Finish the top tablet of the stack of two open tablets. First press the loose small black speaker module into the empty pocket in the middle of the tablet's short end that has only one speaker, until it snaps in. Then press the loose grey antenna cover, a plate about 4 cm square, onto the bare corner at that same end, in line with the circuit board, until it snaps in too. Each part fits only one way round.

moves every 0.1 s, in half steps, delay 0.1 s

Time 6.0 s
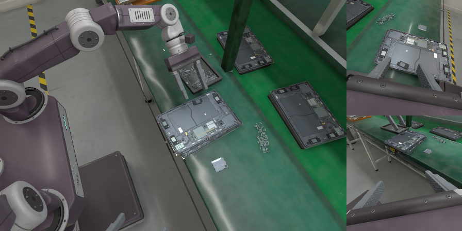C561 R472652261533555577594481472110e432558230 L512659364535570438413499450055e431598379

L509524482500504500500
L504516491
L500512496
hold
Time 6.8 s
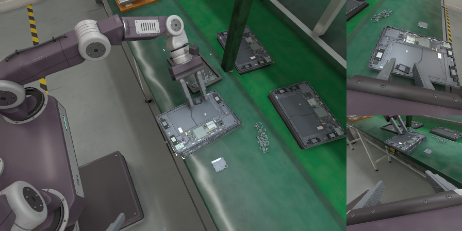C561 R472652261533555577594481472110e432558230 L514665360533570437412499453048e434606377

hold
hold
hold
L499496502503500499500
hold
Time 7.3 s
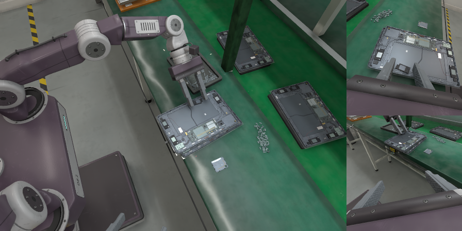C561 R472652261533555577594481472110e432558230 L514665360534570437412499453048e434605377

hold
hold
L498500499500500500497
hold
L497498501
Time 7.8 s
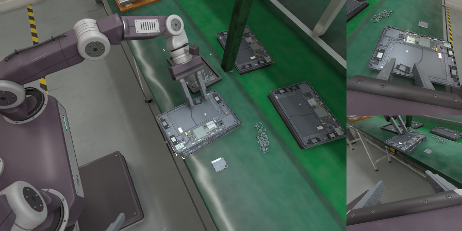C561 R472652261533555577594481472110e432558230 L514665360534571438412500453047e434604377

L497498501498500499497
hold
L497498501500500500497
hold
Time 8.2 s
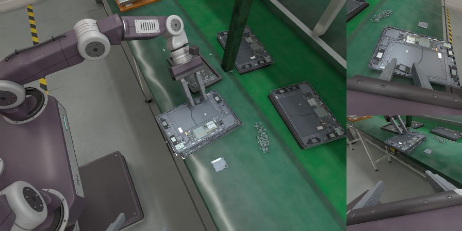C561 R472652261533555577594481472110e432558230 L514665360534570437412500453039e434605377

L498498499500500500497
hold
L497498501500500500497
hold
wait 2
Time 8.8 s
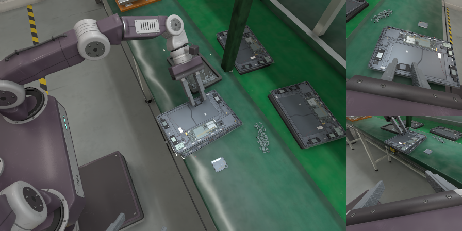C561 R472652261533555577594481472110e432558230 L514665360534570437412500453036e434605377

hold
L505488498494488499500
L513480497488476501500
L514478498486468502500
L514484498487464500500
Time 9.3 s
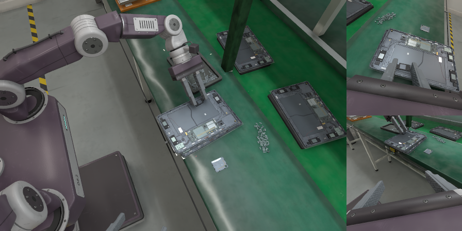C561 R472652261533555577594481472110e432558230 L515663360539568438416498446036e433600377

L517488497489462499500
L518490495493462501500
L518490495495462502500
L517492497497460501500
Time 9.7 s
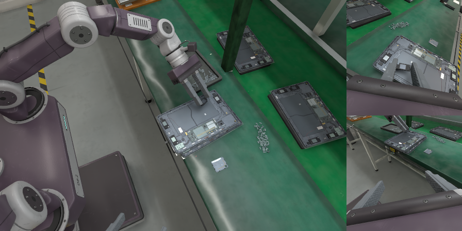C561 R472652261533555577594481472110e432558230 L518661359552563443431492428036e430589374

L518494495502460501500
L520494496504460502500
L521494494506460501500
L521496494508462502500
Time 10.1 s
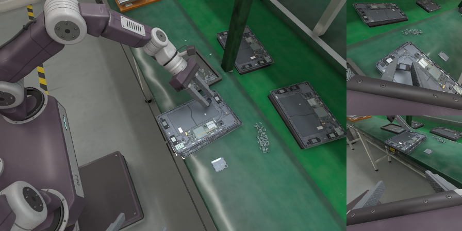C561 R472652261533555577594481472110e432558230 L523660358565564459454491412036e428580368

L519496494511462501500
L521496494511462501500
L521498494510460503500
L523498494510460503500
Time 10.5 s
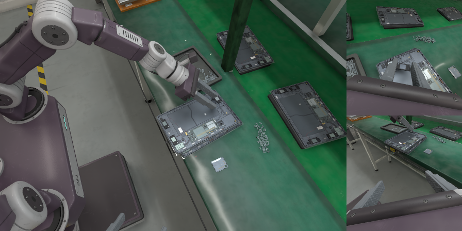C561 R472652261533555577594481472110e432558230 L528660357574566485483497401036e427576358

L521500493510462503500
L523500494508462502500
L522500495504460500500
L522500495502460501500
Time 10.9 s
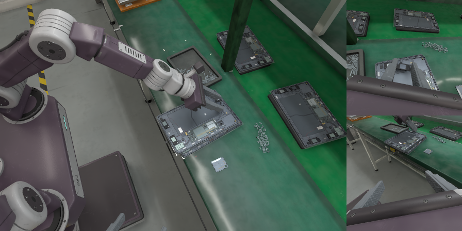C561 R472652261533555577594481472110e432558230 L532660355573568510511503401036e430578348

L522504495499460502500
L521510494497462501500
L515514496496472500500
L508512497496482498500
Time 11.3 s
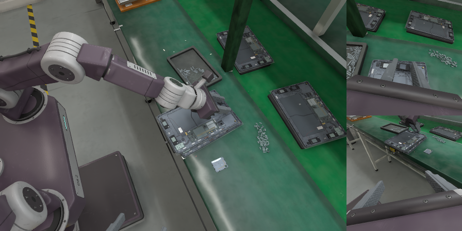C561 R472652261533555577594481472110e432558230 L536661354567569527535503406036e434588341

L502506501
hold
hold
hold
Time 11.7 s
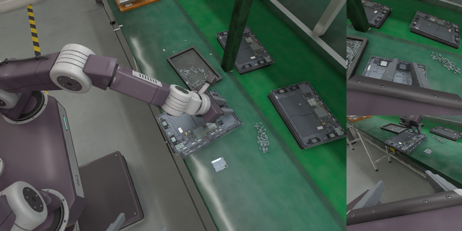C561 R472652261533555577594481472110e432558230 L538664354564570533546501411036e436592339

L498502499
L498504499
L500504500
L501502503499500502500
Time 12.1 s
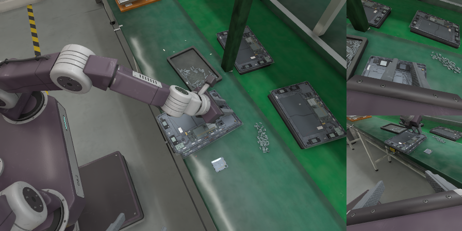C561 R472652261533555577594481472110e432558230 L538664354564569533545501411036e436593339

L498502504
hold
L496500503
hold
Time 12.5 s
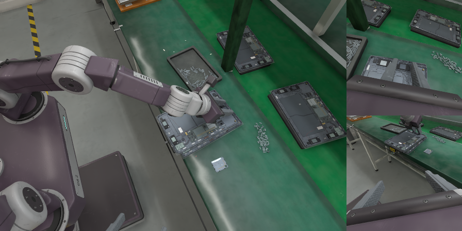C561 R472652261533555577594481472110e432558230 L538665354563570533545501411036e437594339

hold
hold
L499498502500500500507
hold
hold
